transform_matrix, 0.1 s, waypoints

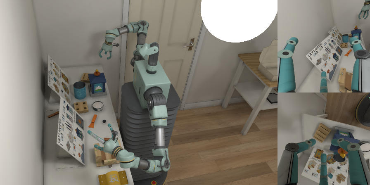R 239 -550 311, 14 -26 -96, 33 92 -20, 50, tips 0 -33 147, 28 16 146, -29 16 146. L 419 342 369, 49 -87 -7, -84 -49 22, 142, tips 0 82 147, 71 -41 147, -71 -41 147. Base. Camera 534 1265 1491, -25 -72 -65, -96 26 9
right matrix: -0.935 0.328 0.139 0.239 0.285 0.923 -0.257 -0.550 -0.212 -0.200 -0.956 0.311; gripper: 0.050; thumb: 0.000 -0.033 0.147; index: 0.028 0.016 0.146; middle: -0.029 0.016 0.146
left matrix: 0.225 -0.840 0.493 0.419 0.051 -0.495 -0.867 0.342 0.973 0.221 -0.068 0.369; gripper: 0.142; thumb: 0.000 0.082 0.147; index: 0.071 -0.041 0.147; middle: -0.071 -0.041 0.147
base: 0.000 0.000 0.000

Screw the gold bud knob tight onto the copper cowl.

right matrix: -0.937 0.331 0.117 0.192 0.284 0.911 -0.298 -0.584 -0.205 -0.246 -0.947 0.320; index: 0.027 0.016 0.146
left matrix: 0.227 -0.847 0.480 0.421 0.046 -0.483 -0.874 0.342 0.973 0.221 -0.070 0.368
